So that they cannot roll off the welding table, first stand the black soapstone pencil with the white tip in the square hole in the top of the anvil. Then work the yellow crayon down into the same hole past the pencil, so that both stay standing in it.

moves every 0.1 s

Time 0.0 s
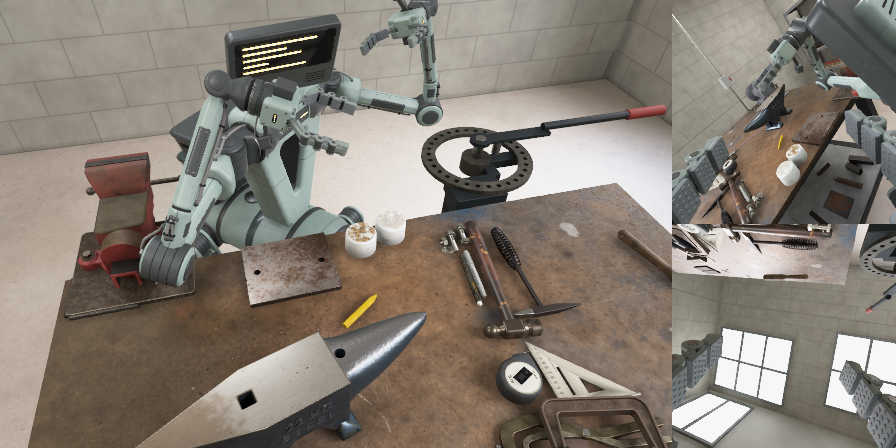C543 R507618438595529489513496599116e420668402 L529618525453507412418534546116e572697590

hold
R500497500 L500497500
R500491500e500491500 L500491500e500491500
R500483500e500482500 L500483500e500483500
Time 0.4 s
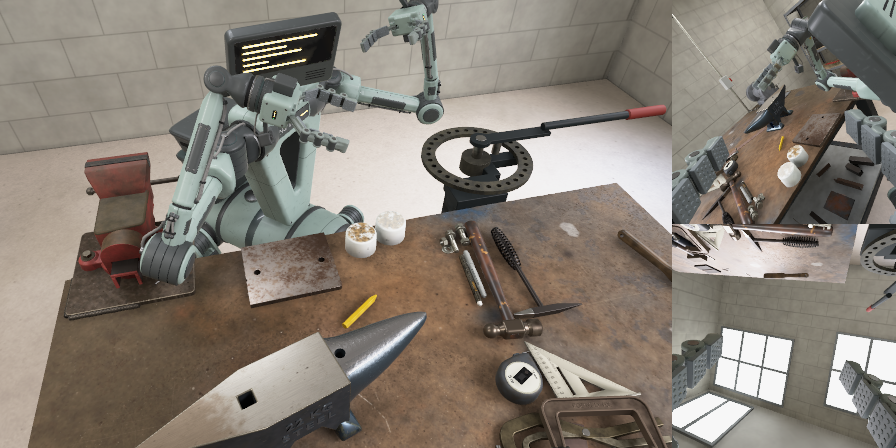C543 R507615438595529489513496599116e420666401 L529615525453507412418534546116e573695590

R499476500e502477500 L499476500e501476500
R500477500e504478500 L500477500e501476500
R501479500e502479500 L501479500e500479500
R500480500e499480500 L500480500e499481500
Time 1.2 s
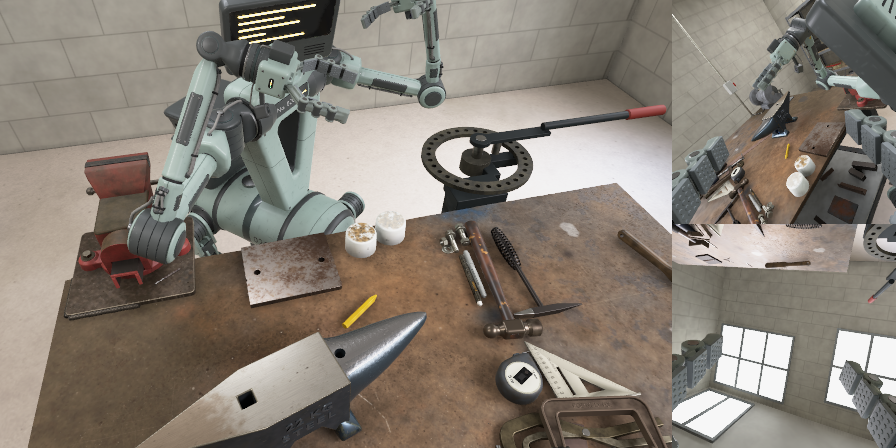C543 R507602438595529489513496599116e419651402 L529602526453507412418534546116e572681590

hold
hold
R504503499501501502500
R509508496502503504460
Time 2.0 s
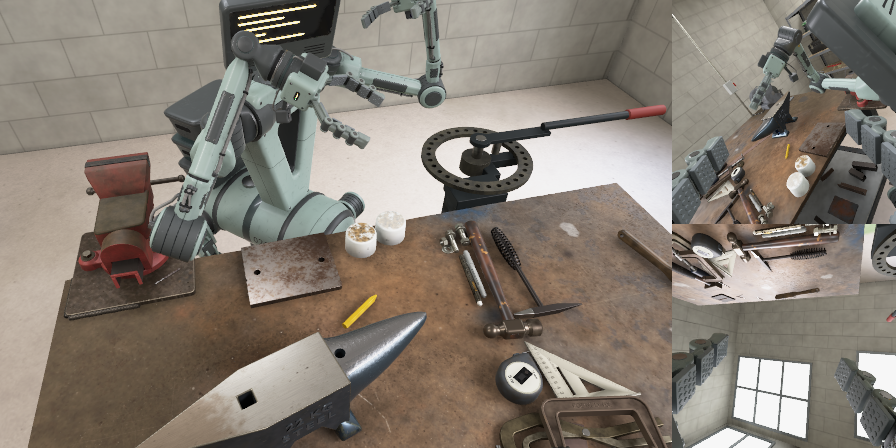C543 R518613433586547480528488595103e430649401 L529602525453507412418534546116e572680590

R525526487507510512460
R525526487508511511460e521492502
R525527486509512511460e516490502
R524527486509512510460e513491502
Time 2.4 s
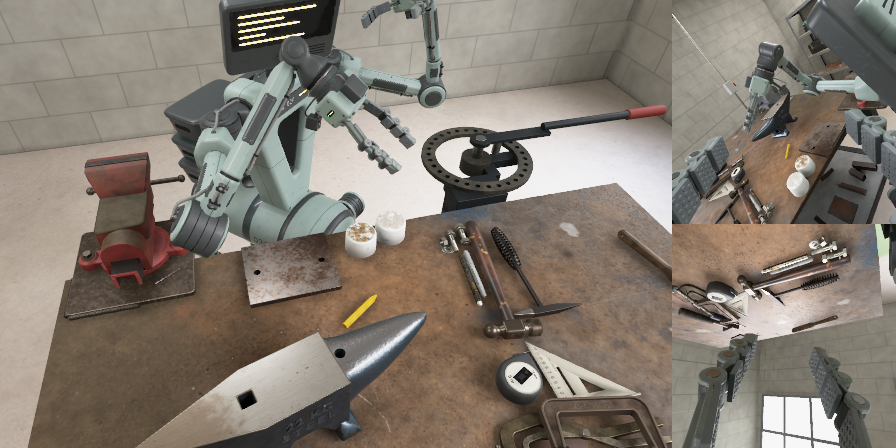C543 R529625427572564474547483587052e440646401 L529601526454507412418534546116e572680590

R524527486509512509460e512492502
R524528485508512508500e518497503
R525527484508513507500e518497503
R525529484508514507500e515495503
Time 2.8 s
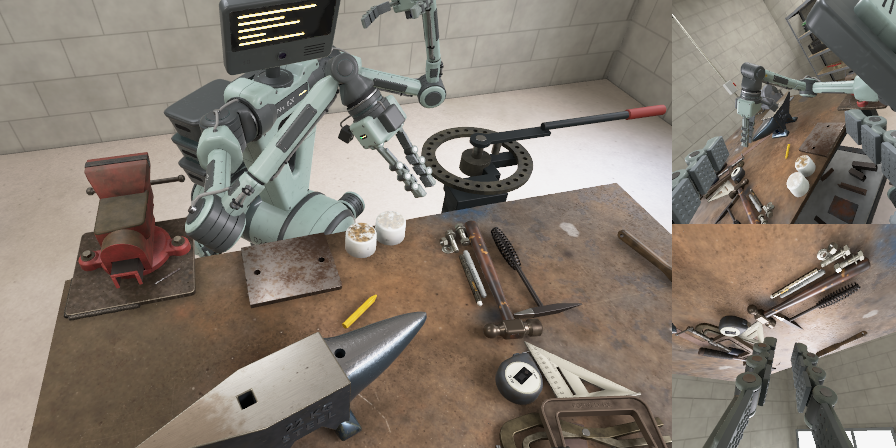C543 R540637420558576470565479573019e447644402 L529601525453507412418534546116e572680590

R525528484507514506500e518497504
R525529484507515505500e520503504
R525529483506515505500
R525529483505516505500
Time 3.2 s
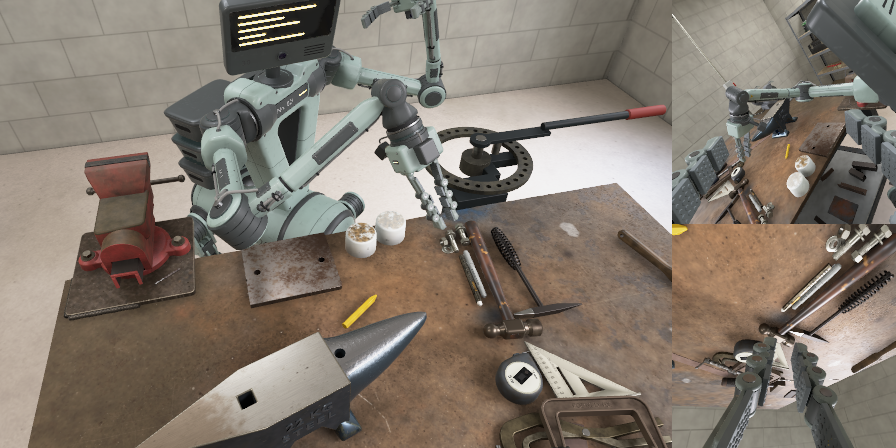C543 R551650412543584467582479554019e456643404 L529601525453507412418534546116e572680590

R524529484505516504500
R524529484504516504500
R524528483503517504500
R524528483502517504500
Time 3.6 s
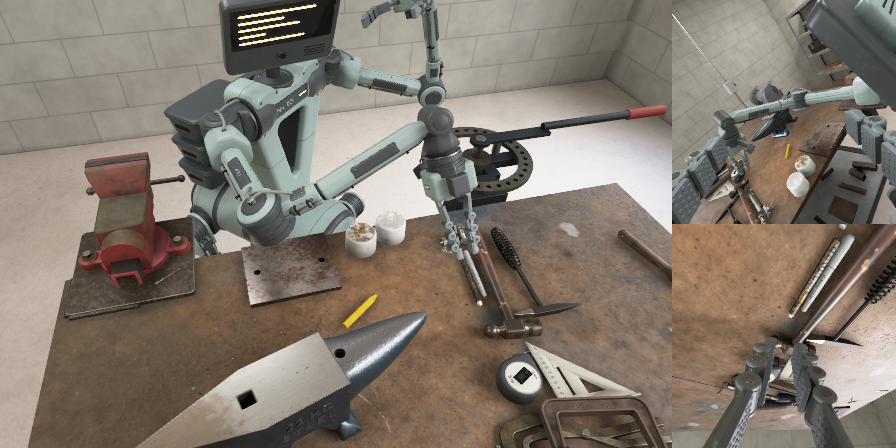C543 R561663405527589463594483530019e468645408 L529601525454507412418534546116e572680590

R524528484501516503500
R523527485500515503500
R518521488500511502500
R512514492499506501500
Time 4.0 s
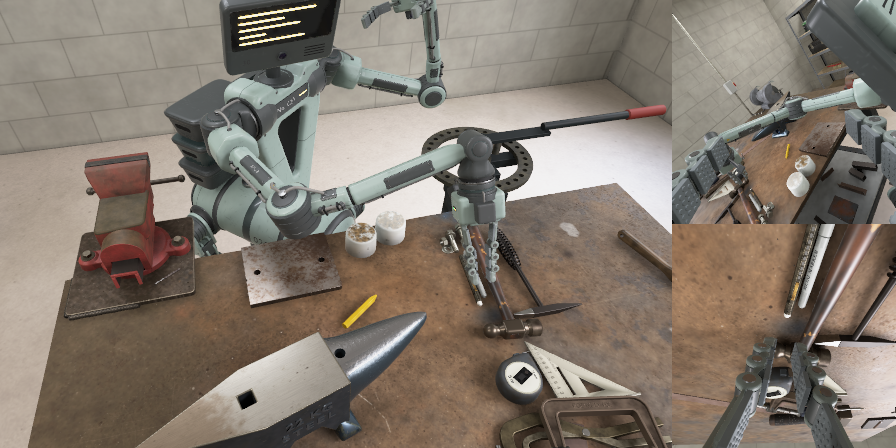C543 R570673398515590460599488511019e480647414 L529602525454507412418534546116e572680590

R505506496
R502501499500501499500
hold
hold
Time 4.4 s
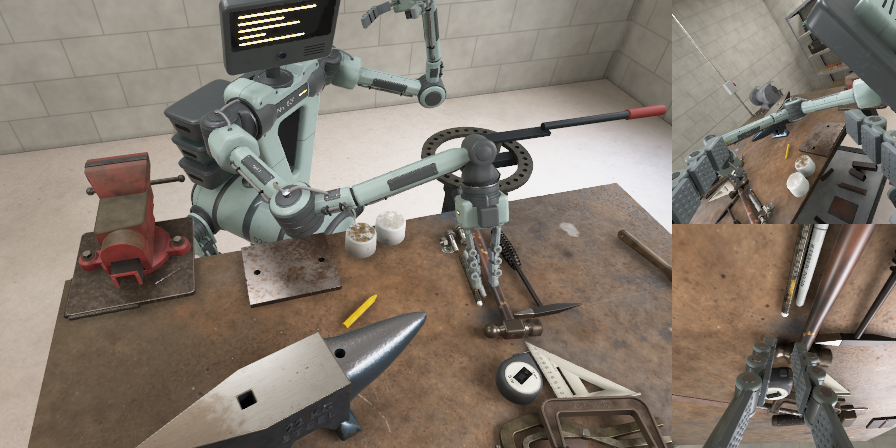C543 R571674398515590459599488509019e482647415 L529601526453507412418534546116e572680590

R500504500500499500500
R500509500
R500516500
R501520500
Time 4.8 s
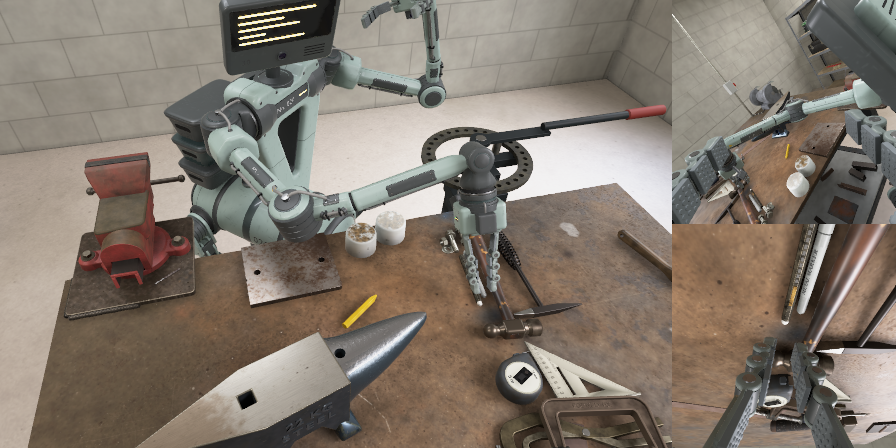C543 R571679398515590459599488510019e481650415 L529601526453507412418534546116e572680590

R501522500
R500520500
R500516500
R500512500
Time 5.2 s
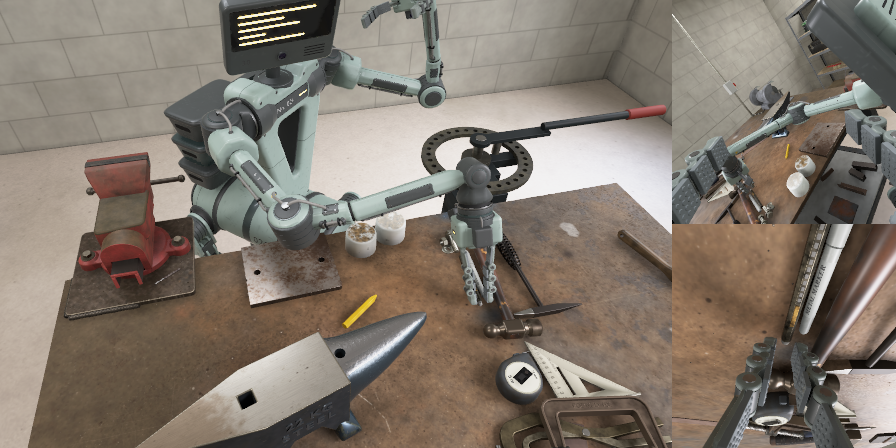C543 R571687398515590459599488510019e480654414 L529601525453507412418534546116e572680590

R500508500
R500505500500499500500
hold
hold
R500500500500500500489
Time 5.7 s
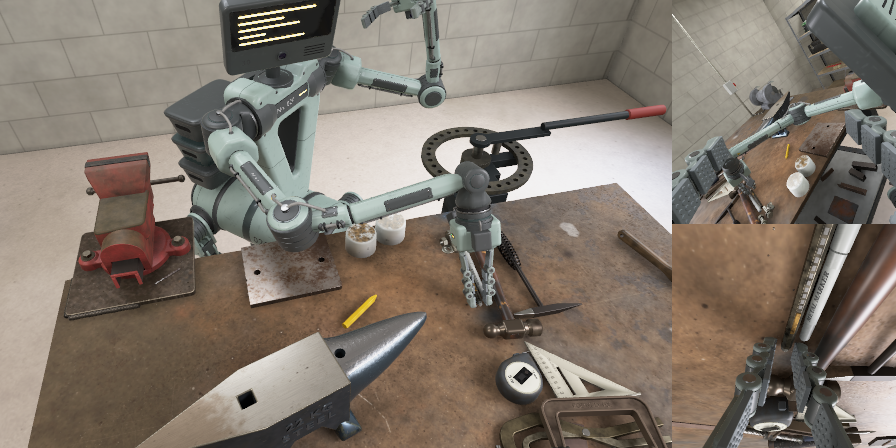C543 R571689398515590459599488511019e479655414 L529601526453507412418534546116e572680590

hold
hold
hold
hold
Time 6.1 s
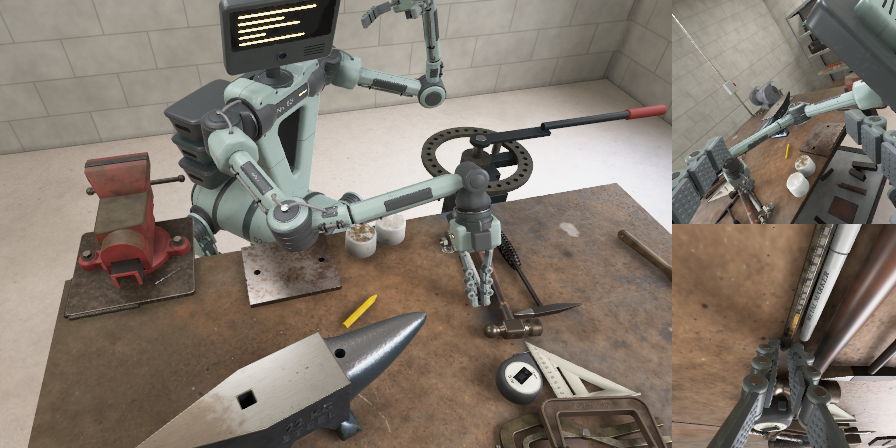C543 R571689398515590459599488511011e479655414 L529601525453507412418534546116e572680590

hold
R500499500500500500497
R499499500500500500497
R497498499500500500497
R492498497500500500497
R488499496500500500497
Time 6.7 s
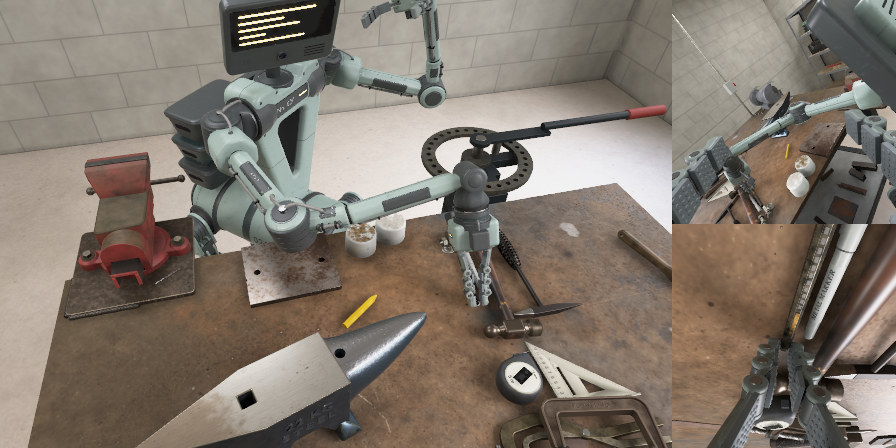C543 R569688397515590459599488511010e478655413 L529602526453507412418534546116e572680590

R490501496500500500497
R494502497500500500511
hold
hold
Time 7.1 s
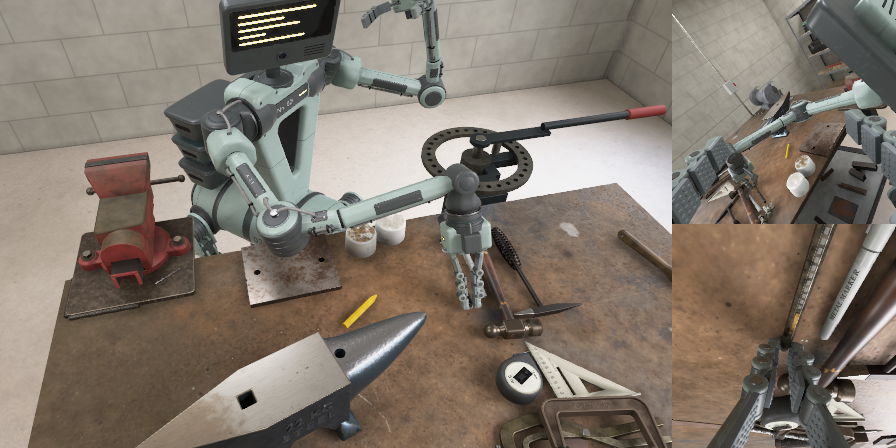C543 R566689396516590459599488511010e475656411 L529601525453507412418534546116e572680590

hold
hold
hold
R499500501
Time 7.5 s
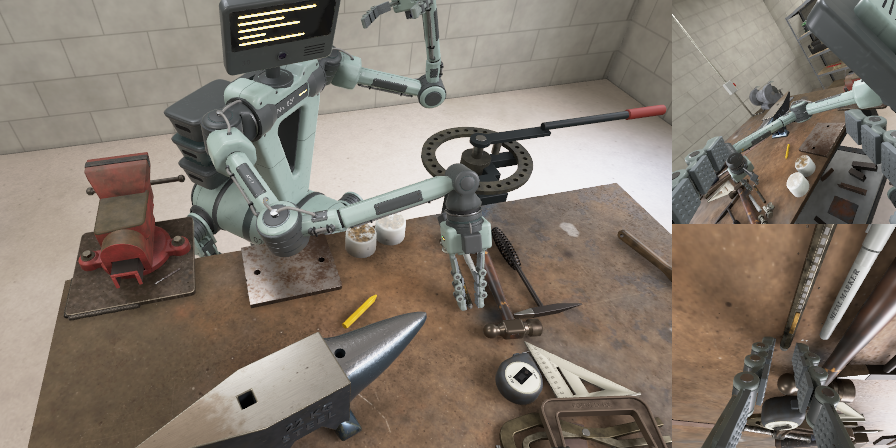C543 R566689396516590459599488511022e475656411 L529601525453507412418534546116e572680590

R499500505
R499499512500500501500
R499499524500500503500
R498499535500500505500
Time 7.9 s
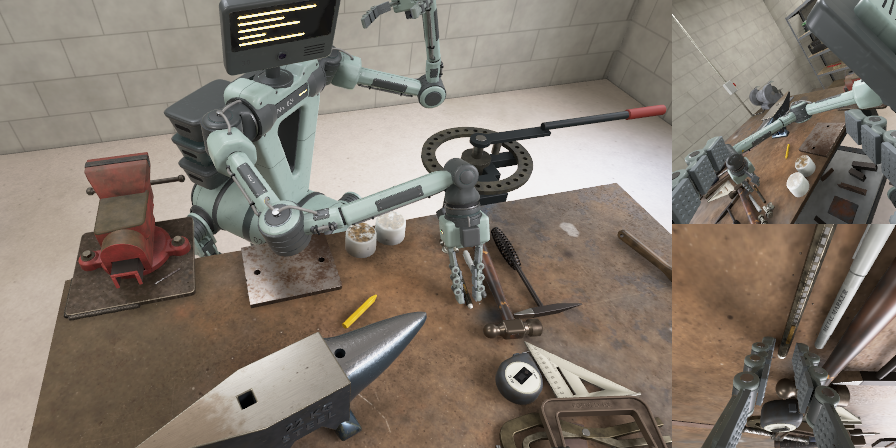C543 R566689402514590459599490511022e476656412 L529601525453507412418534546116e572680590

R497500542499500506500e514486509 Le500501500
R496501545499500506500e513474509
R497501540500500505500e511473509
R498502531500501504500e510479509
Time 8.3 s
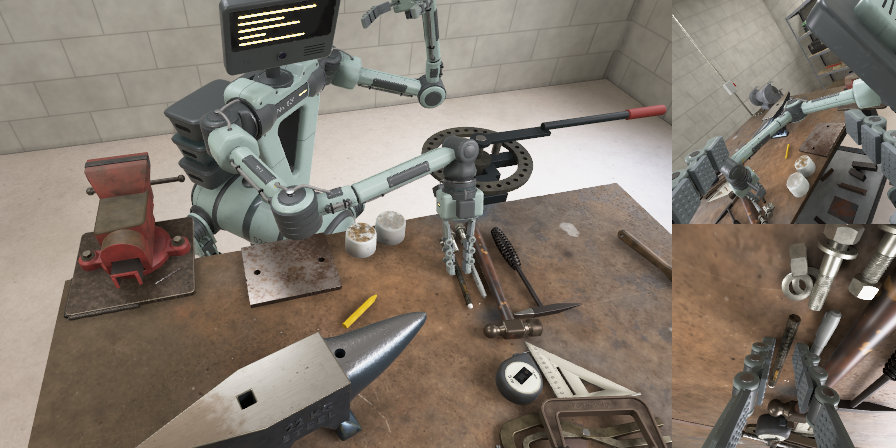C543 R564689420507590458599498511022e482647416 L529601526453507412418534546116e572680590

R499502520e506487506
R499501510e502491503
R499501503
hold
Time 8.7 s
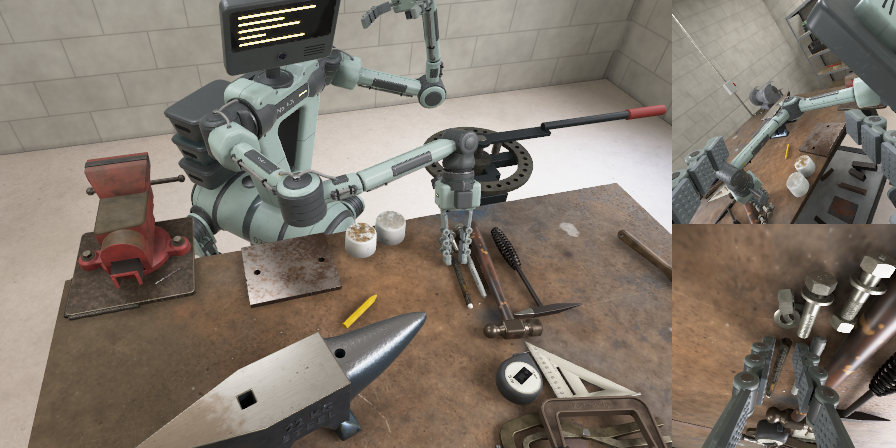C543 R564690426505590457599500510022e484643417 L529602526453507412418534546116e572680590

R500500500
R500500500501500500478
hold
hold
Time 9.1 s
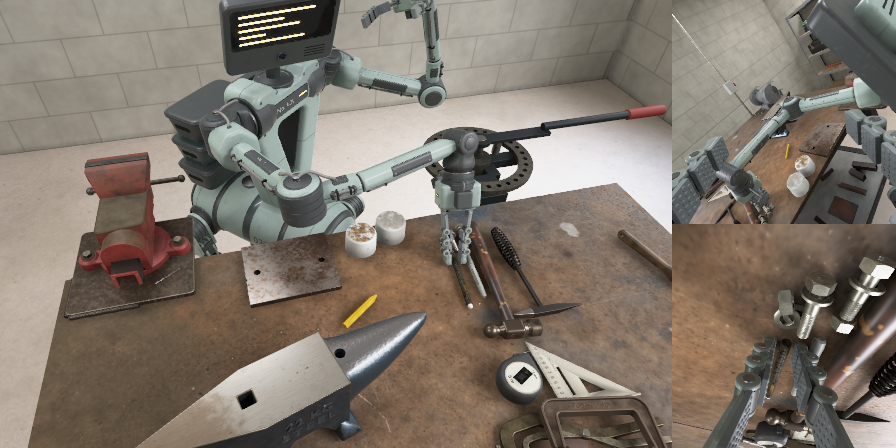C543 R564690426505591458599500510015e484643417 L529601525453507412418534546116e572680590

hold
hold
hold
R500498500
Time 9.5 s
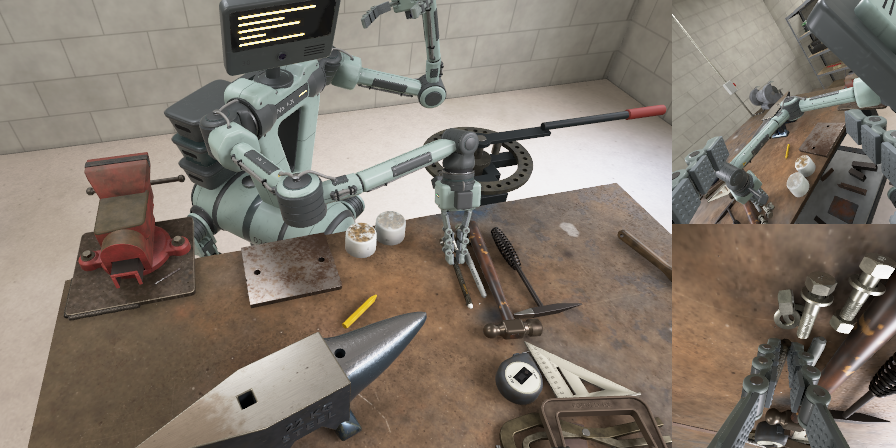C543 R564690426504591458599500510010e484643417 L529601525453507412418534546116e572680590

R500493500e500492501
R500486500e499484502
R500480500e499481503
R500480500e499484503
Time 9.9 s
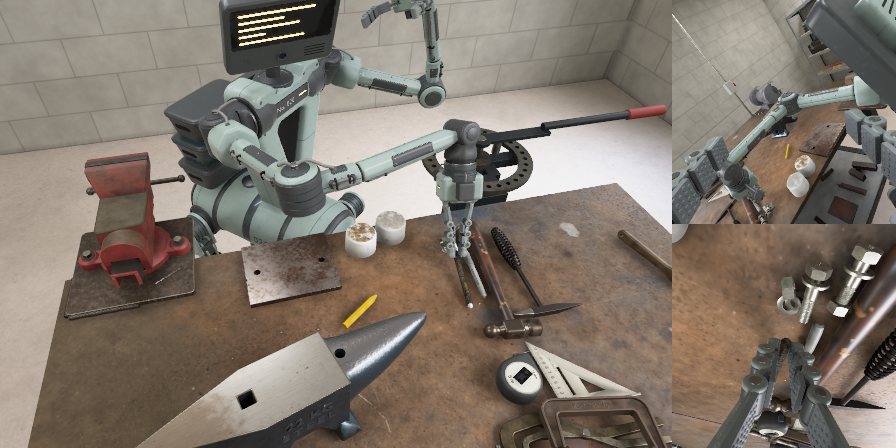C543 R564683426505591458599500510011e483637418 L529601526453507412418534546116e572680590

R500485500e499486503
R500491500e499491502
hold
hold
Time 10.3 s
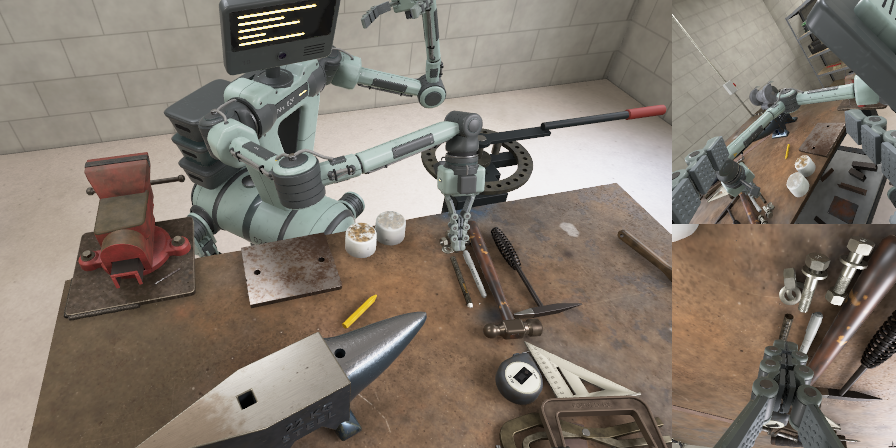C543 R564680426505591458599500510000e483633419 L529601525453507412418534546116e572680590

hold
hold
R500500500500500500521
hold
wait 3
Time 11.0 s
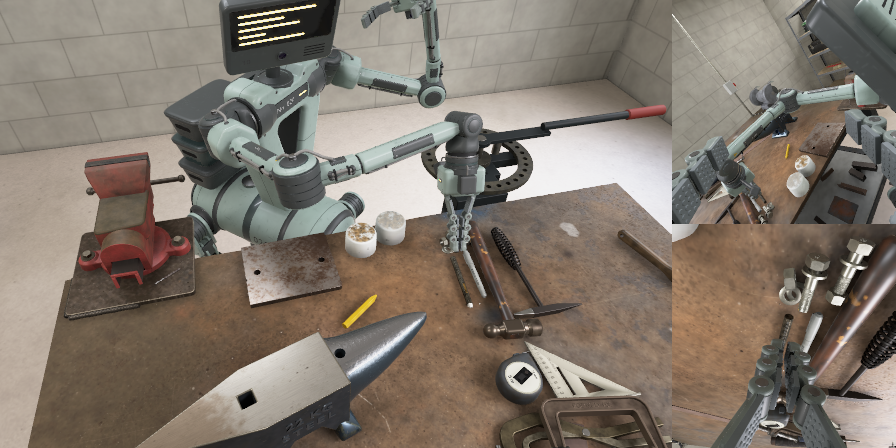C543 R564680426505591458599500510009e483633419 L529601526453507412418534546116e572680590

hold
hold
hold
R500502500
R500506501
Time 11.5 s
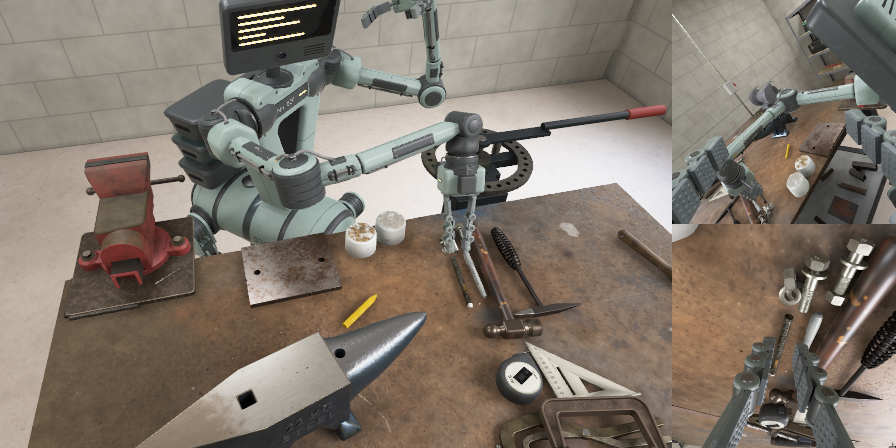C543 R564680426505591458599500510021e483633419 L529601526453507412418534546116e572680590

R500511501
R500516501
R500517501
R500515501
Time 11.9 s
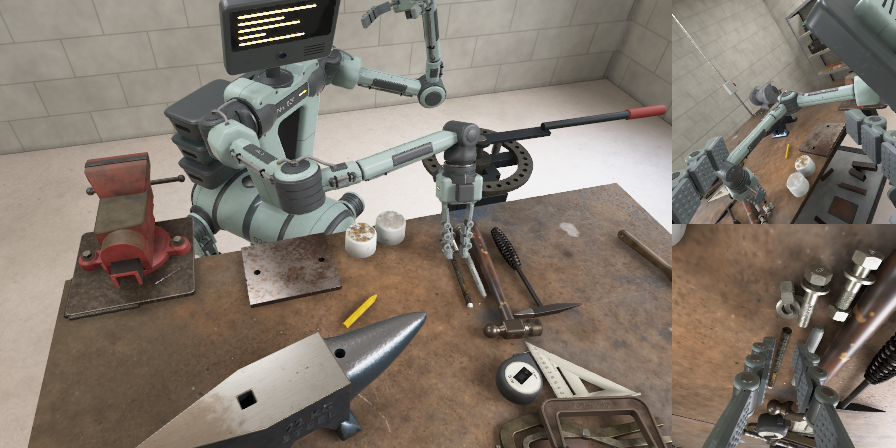C543 R564686426504591458599500510021e483636418 L529601525453507412418534546116e572680590

R500511500
R500506500
R500503500
hold
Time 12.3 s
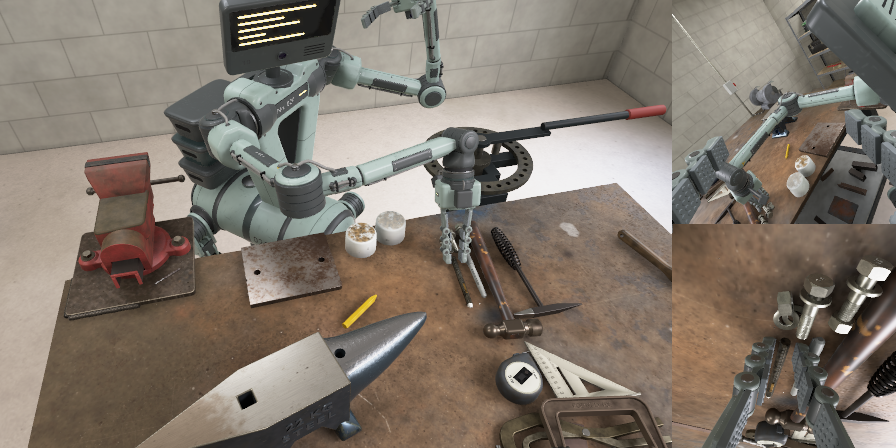C543 R564689427505591458599500510021e483638418 L529601526453507412418534546116e572680590

hold
R500500500500500500479
hold
hold
hold
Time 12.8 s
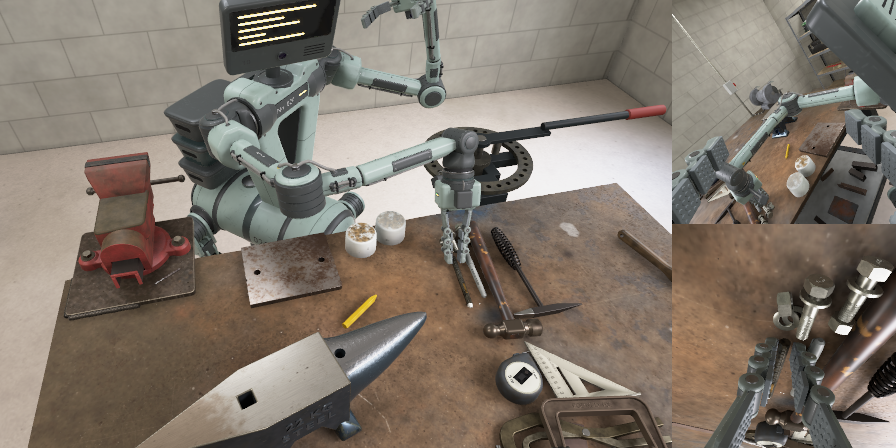C543 R564690427505591458599500510011e483638418 L529601525453507412418534546116e572680590

hold
hold
R500499500
R500495500
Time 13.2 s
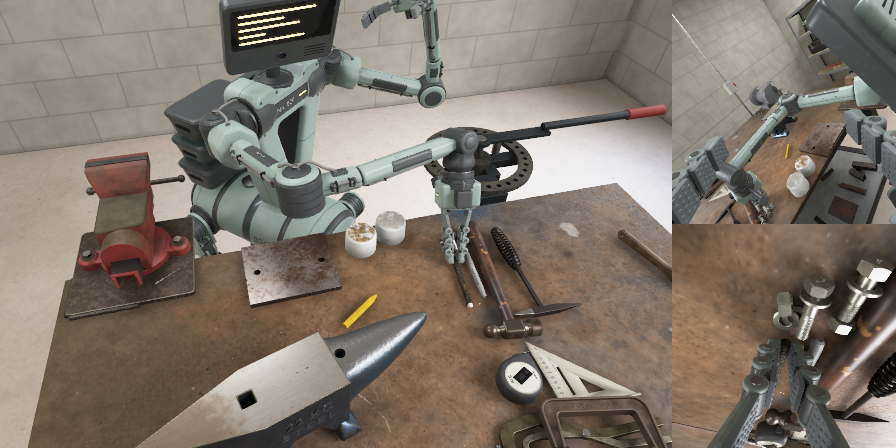C543 R564690427505591458599500510010e483638418 L529601525453507412418534546116e572680590

R500490500
R500483500
R500479500
R500482500
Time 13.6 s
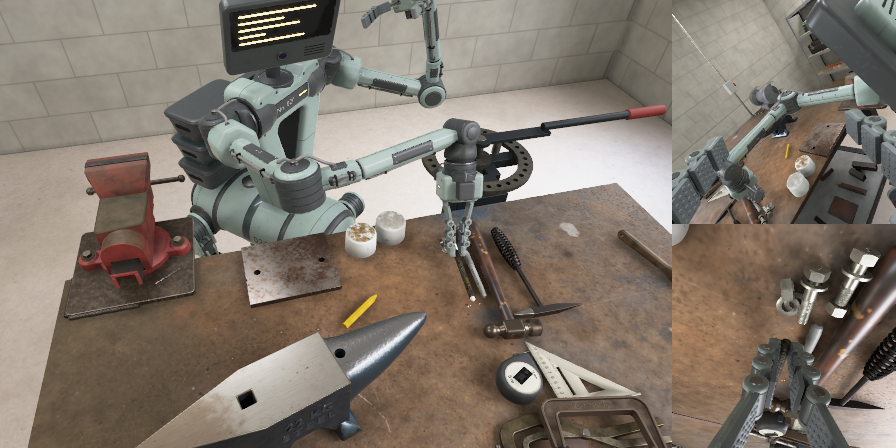C543 R564683427505591458599500510010e483635418 L529601525453507412418534546116e572680590

R500488500
R500494500
R500498500
hold
hold
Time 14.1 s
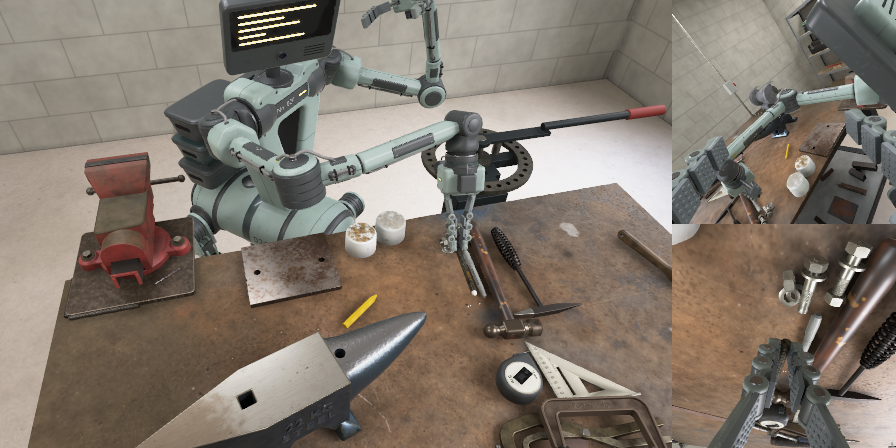C543 R564680426505591458599500510010e483634419 L529601525453507412418534546116e572680590

R497497496499498502500e498491501
R494492490499496504500e493484500
R489486482499492506500e488484497
R484483475499488509500e484488494
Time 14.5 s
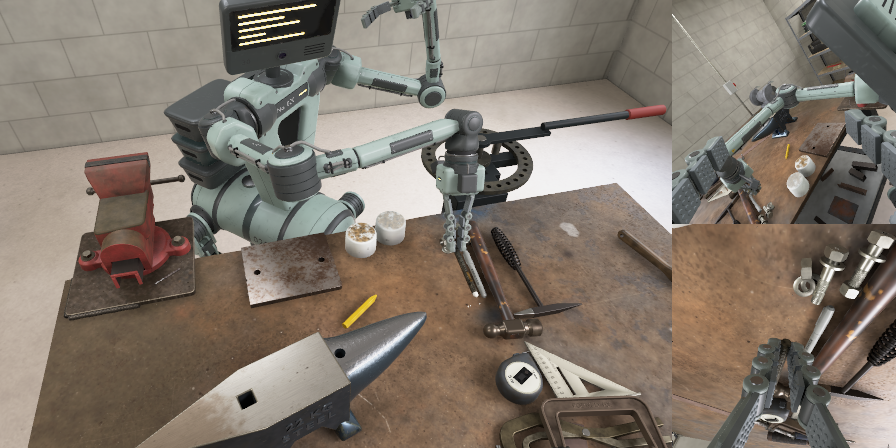C543 R561676422502590457598506517010e480628419 L529602526453507412418534546116e572680590

R482481472498486510500e482483495
R482480471498486510500e481481496
R481480471497485510500
R481481471498485511500
